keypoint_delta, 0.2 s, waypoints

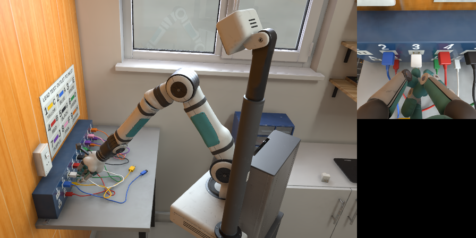R -400 850 997, -71 71 0, 57 57 59, 22, tips 0 23 109, -23 9 81, 14 20 147, 4 -8 128, -23 -7 146. Base. Camera 944, 3 48 88, 100 -5 0

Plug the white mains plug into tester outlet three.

R500500500502502502497497497t500505491i503498513m490486494r505496494l515504494
